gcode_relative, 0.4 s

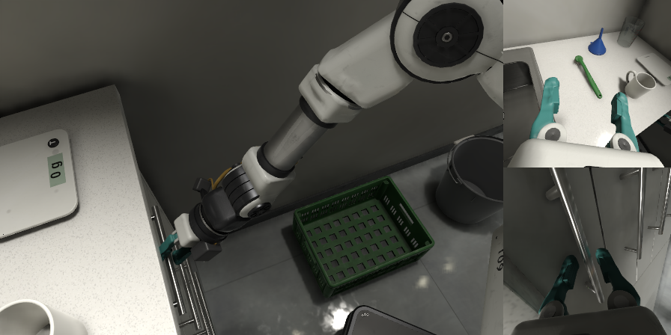R 588 12 811, 54 54 -64, -46 -45 -76, 25. L 394 378 1150, 88 22 -41, 20 -97 -11, 72. Camera 354 131 1408, 25 -47 -85, -91 -41 -5

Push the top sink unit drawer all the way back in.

T1 G91 G1 X-54.3 Y-53.7 Z42.9 A-0.2 B-0.1 C-0.2 S71.8
T2 G91 G1 X-0.1 Y-0.1 Z0.1
